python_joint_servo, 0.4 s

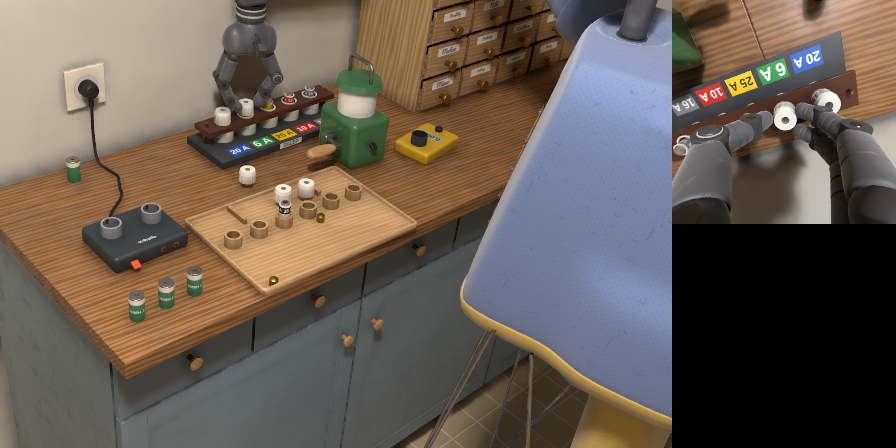R joints 113 26 -116 96 -72 19 106, 812 -111 958, 0 1 -100, 60 80 1, 28, tips 0 -26 176, 15 24 178, -15 25 177. Torso joints 628. Camera -201 1221 1817, 41 -71 -57, -83 -55 9
arm.servo_j([1.976, 0.448, -2.023, 1.670, -1.259, 0.332, 1.842])
arm.gripper.move(0.028)
arm.move_thumb(0.000, -0.026, 0.176)
arm.move_index(0.015, 0.024, 0.178)
arm.move_middle(-0.015, 0.025, 0.177)
torso.move(0.628)

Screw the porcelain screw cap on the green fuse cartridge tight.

arm.servo_j([2.022, 0.427, -2.098, 1.676, -1.193, 0.369, 1.107])
arm.gripper.move(0.030)
arm.move_thumb(0.000, -0.027, 0.176)
arm.move_index(0.015, 0.025, 0.178)
arm.move_middle(-0.015, 0.025, 0.178)
